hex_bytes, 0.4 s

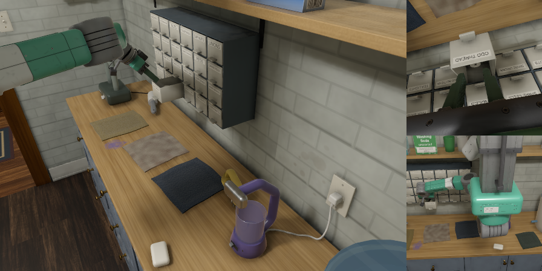R -207 448 1106, 55 77 33, -51 0 86, 31. Base. Camera 1570, -1 55 84, 100 2 0

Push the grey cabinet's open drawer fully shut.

A088018848095DA7EDC8B800800800
